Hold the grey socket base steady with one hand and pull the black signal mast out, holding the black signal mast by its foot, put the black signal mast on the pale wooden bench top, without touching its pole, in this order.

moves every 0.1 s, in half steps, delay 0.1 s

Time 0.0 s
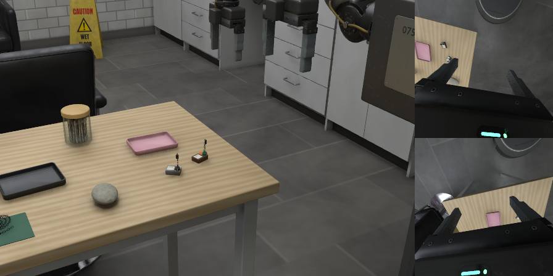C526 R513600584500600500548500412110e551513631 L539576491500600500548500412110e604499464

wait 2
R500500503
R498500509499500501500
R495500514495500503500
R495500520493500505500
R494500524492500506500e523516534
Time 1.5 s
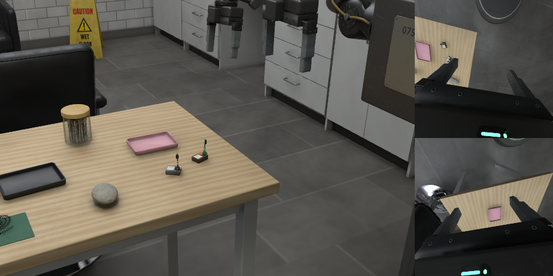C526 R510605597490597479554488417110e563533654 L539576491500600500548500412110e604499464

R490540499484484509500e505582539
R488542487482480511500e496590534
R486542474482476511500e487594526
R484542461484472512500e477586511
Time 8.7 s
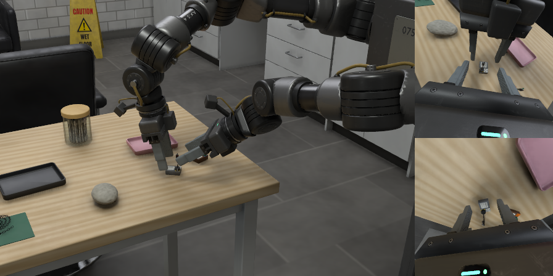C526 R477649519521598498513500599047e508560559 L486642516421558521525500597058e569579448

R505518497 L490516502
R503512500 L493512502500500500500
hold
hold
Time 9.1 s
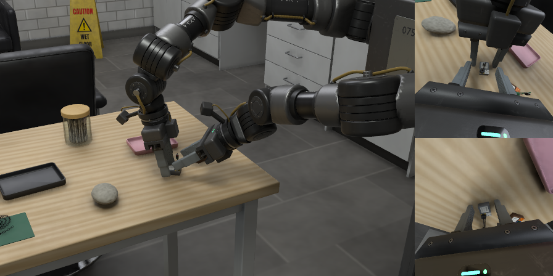C526 R478653519521598497513500599047e508562559 L484645516421557521525500597055e569581450

hold
R501498499500500500469
hold
hold
R500500500
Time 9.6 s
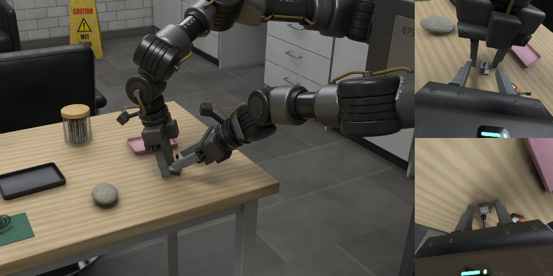C526 R478653519521598497513500599034e508561559 L484645516421557521525500597055e569581450

hold
hold
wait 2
L497504500500500500490
L494510500500500500476
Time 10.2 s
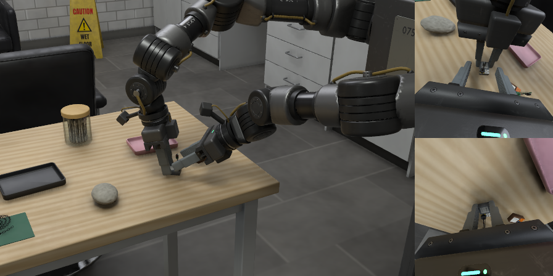C526 R478653519521598497513500599024e508561559 L484645516421557521525500597055e569581450

L493516502
L492516503500500500485
L493512502
L496510502
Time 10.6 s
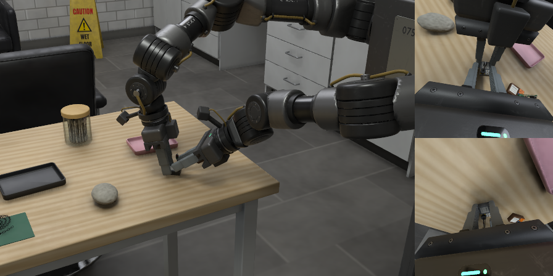C526 R478653519521598497513500599024e508561559 L482648517421557521525500597026e569584452

L497506500
hold
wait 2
L501498501500500500474
hold
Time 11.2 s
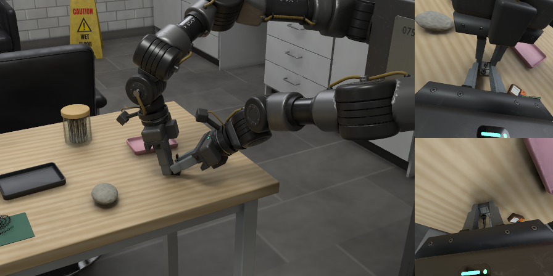C526 R478653519521598497513500599024e508561559 L482649517421557521525500597026e569584452

hold
L500500500
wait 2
L500498500
L500496500
L500492500
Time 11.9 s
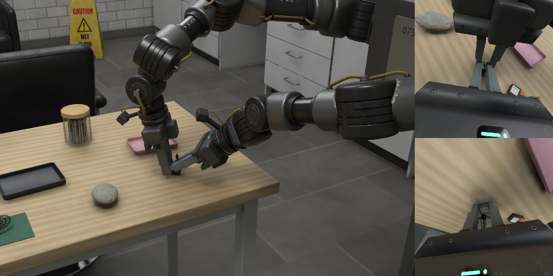C526 R478653519521598497513500599024e508561559 L482648517421557521525500597011e569584452

L500488500
L500486500
L500484500
L500484500
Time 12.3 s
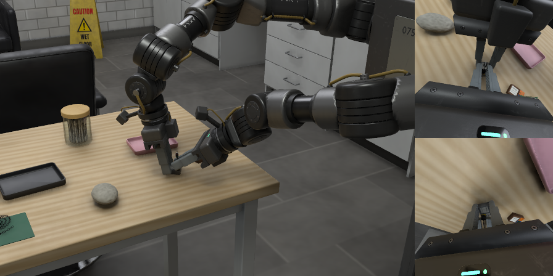C526 R478653519521598497513500599024e508561559 L482647517421557521525500597011e569583452

L501484499
L501484499
L500484500
L500488500
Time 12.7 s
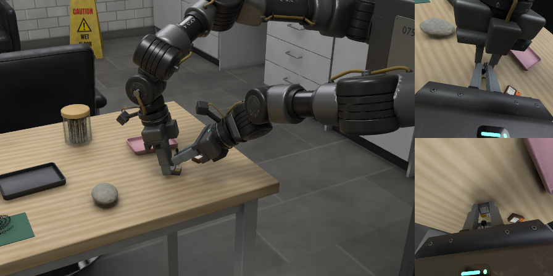C526 R478653519521598497513500599024e508561559 L482643517421557521525500597011e569581451

L500492500
hold
hold
hold
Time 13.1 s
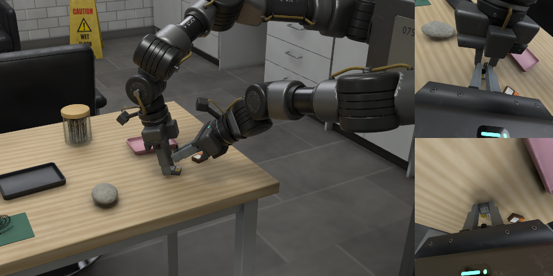C526 R478653519521598497513500599024e508561559 L482642517421557521525500597011e569580451

L511500488
L523500475
L533502463
L536506460
L533512463e509494454
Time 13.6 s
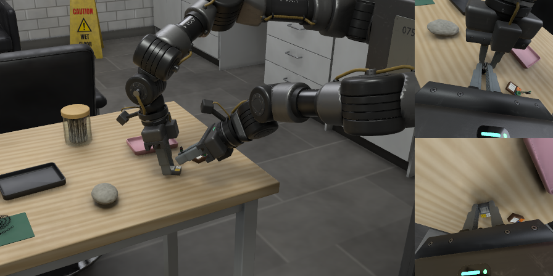C526 R478653519521598497513500599024e508561559 L486642512421557521525500597011e570579443

L529518467
L523520475
L517524483
L508518491
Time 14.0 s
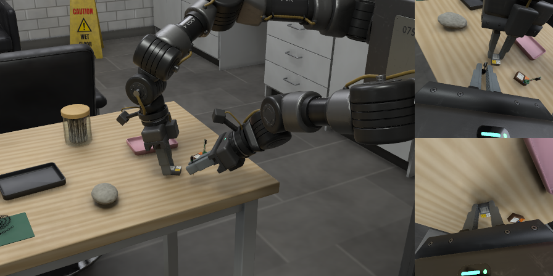C526 R478653519521598497513500599024e508561559 L492646506421557521525500597011e572580437

L504514498
L500508500
hold
hold
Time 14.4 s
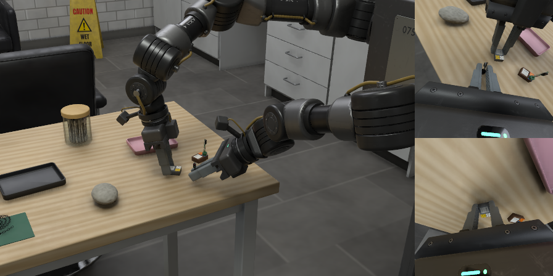C526 R478653519521598497513500599024e508561559 L492648505421557521525500597011e572581437

hold
L500502500
L500506500500498500500
L501508501
L501508501
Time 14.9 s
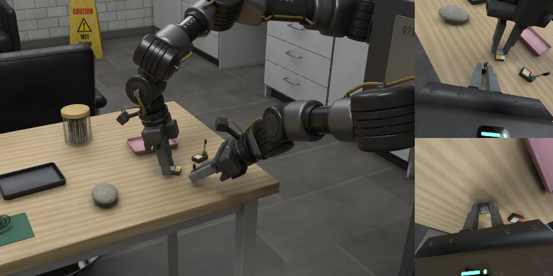C526 R478653519521598497513500599024e508561559 L492649505421557520525500597011e572582437

hold
L500504500
hold
L500500500500500500529
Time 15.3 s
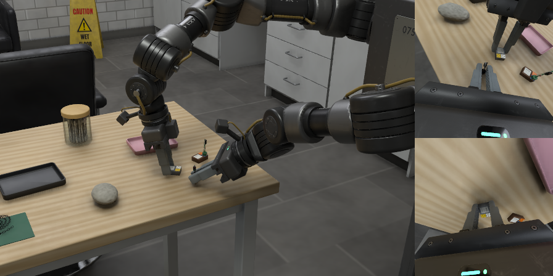C526 R478653519521598497513500599024e508561559 L492650505420557520524500597011e572583437

hold
hold
hold
hold
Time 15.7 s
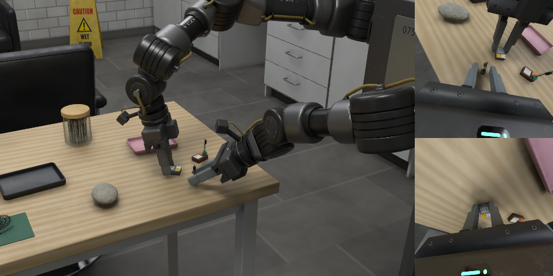C526 R478653519521598497513500599024e508561559 L492650505421557520524500597034e572583437

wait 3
R500500500500500500526
L500500500
hold
hold
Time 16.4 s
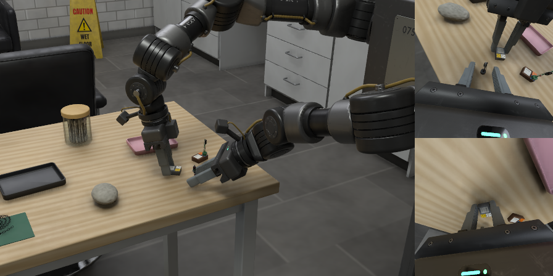C526 R478653519521598497513500599035e508561559 L492650505421557520524500597040e572583437

hold
hold
R500488500 L504488498500500500509
R500466500 L510468498
R501440501500500500508 L517442496499500501519
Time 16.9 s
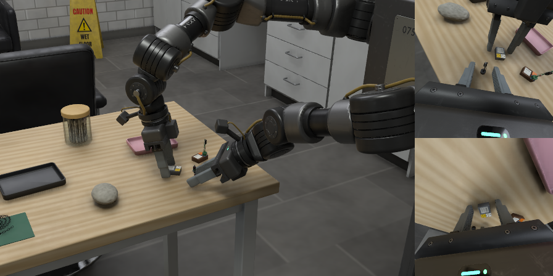C526 R478652519521598497513500599050e508560560 L492649505421557520524500597049e572581436

R500420506 L524424494
R499408510500500500540 L526410491500500500539
R498406517500500500540 L528406493e506432481
R498418517500500500538 L527416494499500499532
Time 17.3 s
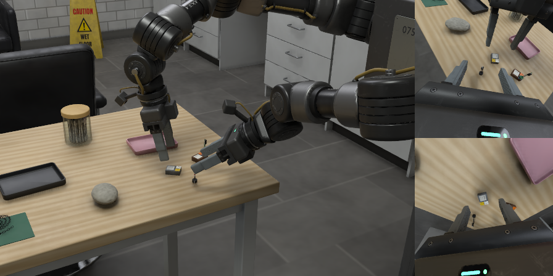C526 R477636520521598497513500599079e510549562 L497634504420557520525500597086e573570432

R499440516 L521436495
R499464510 L513460498
R499484504
L500496497
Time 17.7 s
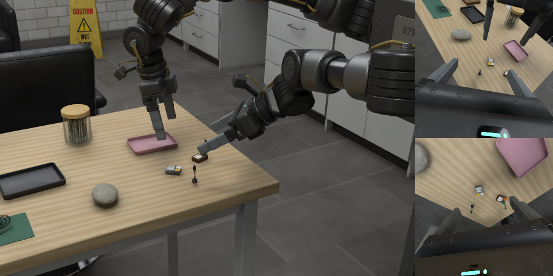C526 R477626523520598497513500599110e511544563 L501623503421557520525501597110e574563431

hold
hold
hold
hold
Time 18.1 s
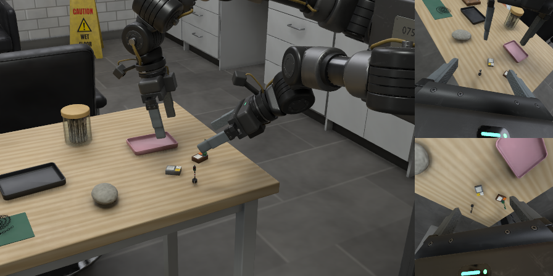C526 R477625523521598497513500599110e511544563 L501623503421558520525501597110e574563431

hold
hold
hold
hold
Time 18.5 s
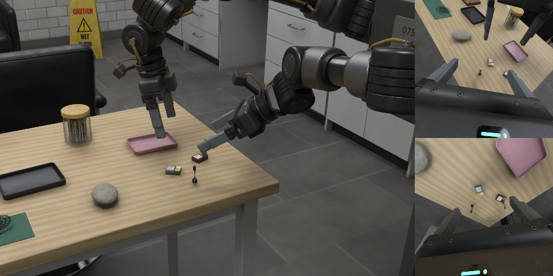C526 R477626523521598497513500599110e511544563 L501623503421558520525501597110e574563431

hold
hold
hold
hold
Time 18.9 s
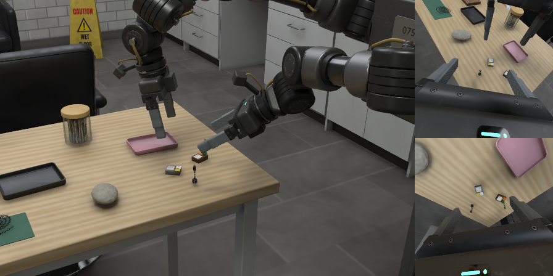C526 R477625523521598497513500599110e511544563 L501623503421558520525501597110e574563431

done
